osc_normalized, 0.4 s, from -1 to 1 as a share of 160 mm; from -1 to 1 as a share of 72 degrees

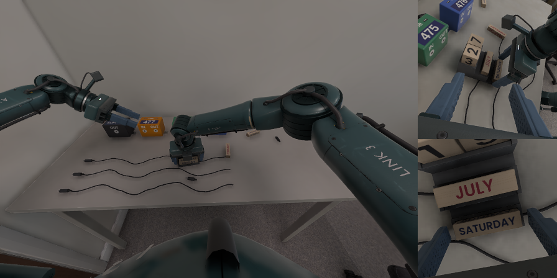R 488 116 29, 24 6 -97, 26 -97 0, 96. L 507 292 207, 21 -79 -58, -94 -33 12, 57. Base. Camera 113 5 477, 75 5 -66, 7 -100 0

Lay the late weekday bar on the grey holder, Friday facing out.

[-0.019, -0.001, 0.201, 0.000, 0.000, 0.000, -1.00, 0.000, 0.000, 0.000, 0.000, 0.000, 0.000, -0.03, 0.000, 0.000, 0.000]
